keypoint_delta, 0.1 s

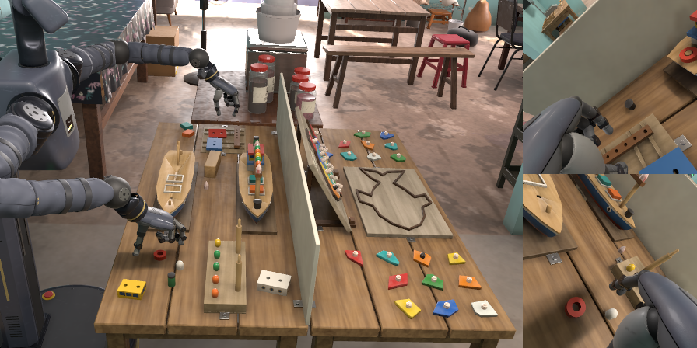R -218 846 1126, 0 100 0, 85 0 53, 96, tips 15 -12 123, 23 106 124, 6 106 125, -10 40 66, -22 39 60. L -85 776 1867, 0 100 -1, -100 0 -1, 25, tips 15 -19 125, 15 -75 126, 6 -43 74, -10 -40 66, -21 -39 60. Camera 914, 3 48 88, 100 -6 0

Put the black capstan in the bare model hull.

R500500500t500500500i500500500m500500500r500500499l500500500 L544522490496500500505500502t500500500i500500500m500500500r500500500l501500499
